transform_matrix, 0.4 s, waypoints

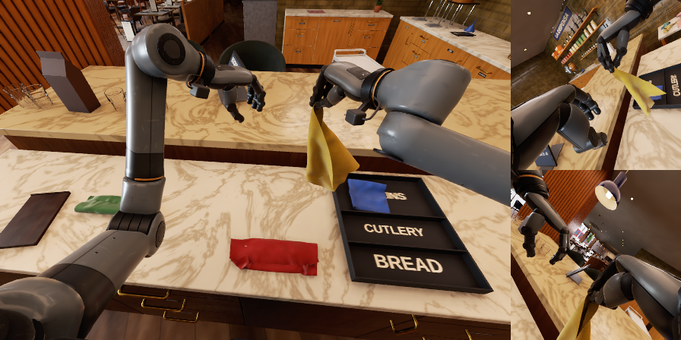R 588 -90 414, 49 28 -83, 72 40 56, 0, tips 14 41 124, 24 48 124, 6 50 125, -13 48 121. L 581 69 386, 20 -22 -95, -64 70 -30, 35, tips 17 -21 123, 26 -73 125, 6 -72 125, -15 -73 121. Base. Head 6 46. Camera 131 8 644, 69 7 -72, 10 -100 0
right matrix: -0.490 0.723 0.487 0.588 0.872 0.402 0.280 -0.090 0.007 0.561 -0.828 0.414; gripper: 0.000; thumb: 0.014 0.041 0.124; index: 0.024 0.048 0.124; middle: 0.006 0.050 0.125; ring: -0.013 0.048 0.121
left matrix: -0.737 -0.645 0.204 0.581 -0.676 0.703 -0.221 0.069 -0.001 -0.301 -0.954 0.386; gripper: 0.035; thumb: 0.017 -0.021 0.123; index: 0.026 -0.073 0.125; middle: 0.006 -0.072 0.125; ring: -0.015 -0.073 0.121
base: 0.000 0.000 0.000
head: 0.098 0.799

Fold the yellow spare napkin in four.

right matrix: -0.490 0.723 0.487 0.588 0.871 0.403 0.279 -0.090 0.006 0.561 -0.828 0.415; thumb: 0.021 0.072 0.109; index: 0.022 0.031 0.116; middle: 0.006 0.039 0.120; ring: -0.012 0.048 0.121
left matrix: -0.737 -0.644 0.203 0.581 -0.676 0.703 -0.221 0.066 0.000 -0.301 -0.954 0.380; index: 0.025 -0.074 0.124
